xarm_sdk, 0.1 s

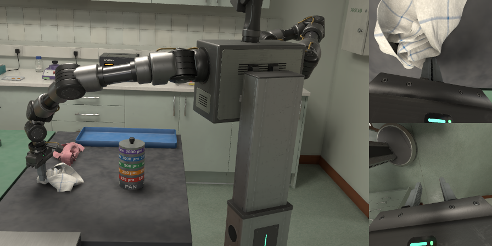R 399 -300 291, 0 0 -100, 96 -26 0, 44. L 357 721 34, 8 -7 -99, -79 60 -11, 2. Base. Camera -1166 774 743, 87 -38 -30, -39 -92 5
right.set_servo_cartesian([399.5, -300.0, 291.3, 179.9, 0.0, 74.7])
right.set_gripper_position(340)
left.set_servo_cartesian([357.3, 721.2, 33.9, -173.8, -0.3, -127.2])
left.set_gripper_position(14)
base.move(0.0, 0.0, 0.0)

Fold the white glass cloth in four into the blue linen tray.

right.set_servo_cartesian([399.5, -300.1, 291.3, 179.9, 0.0, 74.7])
left.set_servo_cartesian([357.4, 721.4, 39.7, -173.8, -0.3, -127.2])
left.set_gripper_position(0)
